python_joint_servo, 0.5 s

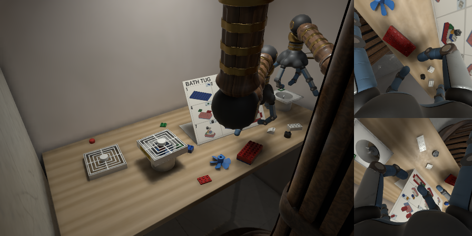R joints 16 -11 15 118 3 -107 -119, 389 -441 969, 0 0 -100, 0 100 0, 42, tips 0 -31 163, 146 0 157, 0 31 163, -146 0 157. L joints -35 3 -24 95 1 -97 -105, 330 -165 896, 1 0 -100, 96 27 1, 35, tips 0 29 164, 143 0 160, 0 -26 162, -142 0 161. Torso joints 638. Base. Camera -222 566 1432, 73 -45 -51, -54 -84 -2
right.servo_j([0.273, -0.188, 0.256, 2.056, 0.049, -1.873, -2.081])
right.gripper.move(0.042)
right.move_thumb(0.000, -0.031, 0.163)
right.move_index(0.146, 0.000, 0.157)
right.move_middle(0.000, 0.031, 0.163)
right.move_ring(-0.146, 0.000, 0.157)
left.servo_j([-0.618, 0.044, -0.422, 1.652, 0.012, -1.687, -1.831])
left.gripper.move(0.035)
left.move_thumb(0.000, 0.029, 0.164)
left.move_index(0.143, 0.000, 0.160)
left.move_middle(0.000, -0.026, 0.162)
left.move_ring(-0.142, 0.000, 0.161)
torso.move(0.638)
base.move(0.000, 0.000, 0.000)

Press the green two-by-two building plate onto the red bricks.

right.servo_j([0.273, -0.189, 0.256, 2.057, 0.049, -1.873, -2.081])
right.move_index(0.146, 0.000, 0.158)
right.move_ring(-0.146, 0.000, 0.158)
left.servo_j([-0.545, 0.206, -0.412, 1.675, 0.050, -1.870, -2.258])
left.gripper.move(0.042)
left.move_thumb(0.000, 0.031, 0.163)
left.move_index(0.146, 0.000, 0.157)
left.move_middle(0.000, -0.031, 0.163)
left.move_ring(-0.144, 0.000, 0.159)
